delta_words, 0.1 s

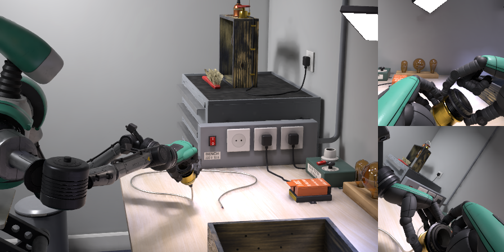R -15 541 1706, 24 79 57, 44 -61 66, 29, tips 15 17 124, 15 76 125, 6 44 63, -10 42 57, -22 41 51. L -9 565 1730, 39 57 -72, -90 39 -18, 40, tips 16 -19 125, 21 -73 125, 5 -75 125, -12 -68 122, -28 -70 109. Camera 1455, 0 24 97, 100 0 0

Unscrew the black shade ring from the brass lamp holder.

R up 1 near 1 tipnear 1 ccw 4 tipright 3 close 15t501510498i501489498m500500500r500501499l501500500 L right 0 tipaway 0 close 15t502479495i500512498m500505499r500500500l500500500
